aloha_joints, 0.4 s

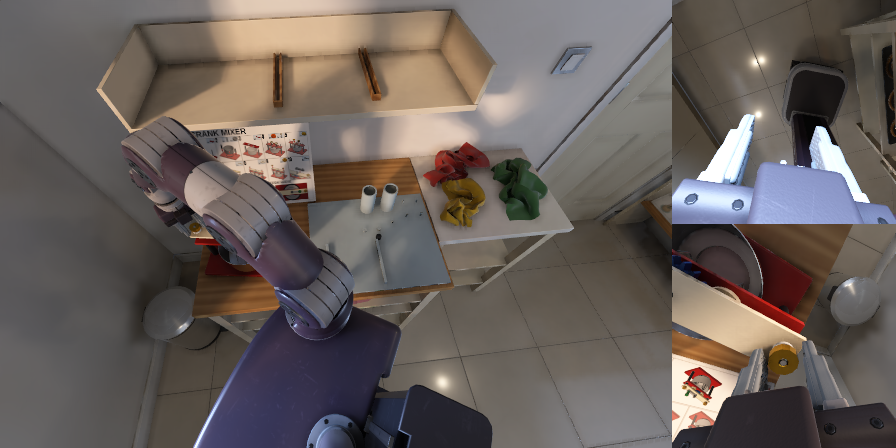R joints 12 44 25 69 0 42 -164, 527 -287 193, 0 0 -100, 47 88 0, 38. L joints 17 -15 39 129 0 27 -17, 261 250 293, 0 0 -100, 0 -100 0, 60. Torso joints 834. Base. Head -67 58. Camera -30 -63 895, 21 -49 -85, -92 -40 0
[0.297, -0.264, 0.679, 2.252, 0.002, 0.475, -0.299, 0.64, 0.208, 0.760, 0.442, 1.211, -0.001, 0.727, -2.860, 0.41, 0.834, 0.000, 0.000, 0.000, -1.161, 1.013]

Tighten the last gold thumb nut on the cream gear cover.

[0.298, -0.264, 0.679, 2.252, 0.002, 0.475, -0.299, 0.64, 0.208, 0.761, 0.442, 1.210, -0.001, 0.728, -2.865, 0.26, 0.834, 0.000, 0.000, 0.000, -1.159, 1.012]
